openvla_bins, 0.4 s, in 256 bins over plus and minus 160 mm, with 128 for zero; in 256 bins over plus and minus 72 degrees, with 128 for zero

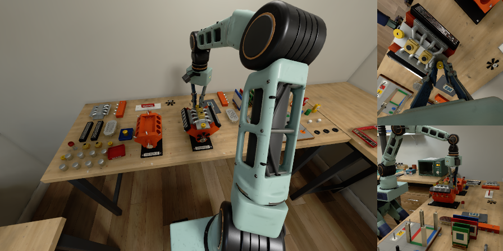R 45 -108 717, 0 71 70, -89 -32 32, 19. Base. Camera 1392, 0 -70 -71

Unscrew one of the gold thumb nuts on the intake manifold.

127 128 128 128 115 115 64 128 128 128
